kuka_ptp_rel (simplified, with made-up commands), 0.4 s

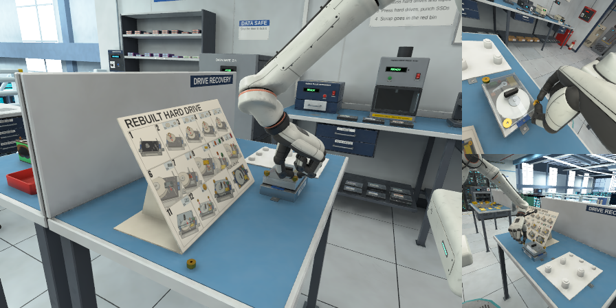R joints -6 31 105 -55 93 143, 508 -86 63, 9 -21 -97, -83 -55 4, 1, tips 23 50 155, 26 80 158, 9 64 89, -14 61 80, -31 59 72. Torso joints 590. Base. Camera 341 658 369, 43 -85 -31, -88 -47 4

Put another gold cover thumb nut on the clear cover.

PTP_REL {A1 9.58, A2 9.63, A3 -16.68, A4 12.93, A5 18.03, A6 13.99}
GRIP(0.4)
